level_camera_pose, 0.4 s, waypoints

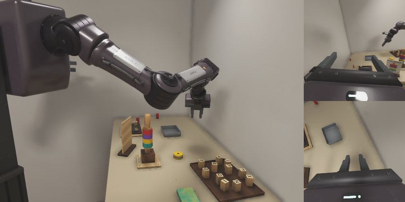R 217 302 975, 9 87 48, 98 0 -18, 28. L -439 77 1184, 95 7 29, 27 24 -93, 110. Base. Camera 475, 0 23 97, 100 0 0
R554575494509587548598500482028 L390519546595507529527524407110 B500500500

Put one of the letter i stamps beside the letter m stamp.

R562577458525587542585501447028
